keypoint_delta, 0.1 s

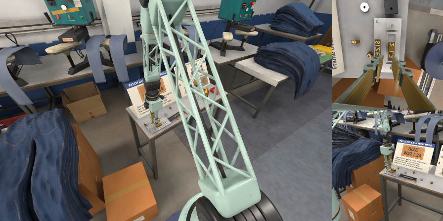R -86 771 699, 0 100 0, 50 0 -87, 27. Camera 1660, 0 68 73, 100 0 0

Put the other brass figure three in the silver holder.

R480500527513499507485500496
